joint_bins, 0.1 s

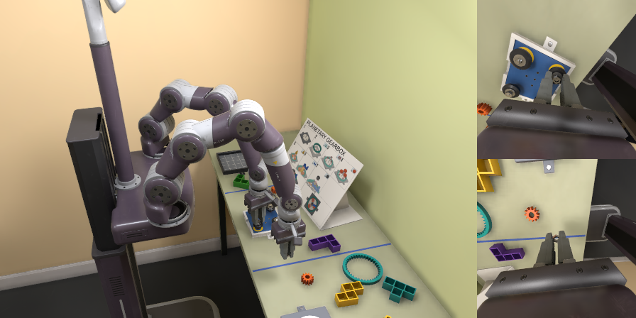R joints 15 32 24 104 1 20 -112, 409 -279 121, 0 0 -100, -99 -12 0, 12. L joints -34 38 39 82 0 22 141, 384 -29 60, -1 1 -100, -96 -29 1, 20. Torso joints 771. Base. Camera 67 -1142 1040, 18 83 -52, 97 -23 -2

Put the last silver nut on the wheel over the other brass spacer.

128 128 128 128 128 128 128 0 128 128 128 128 129 129 128 0 128 128 128 128
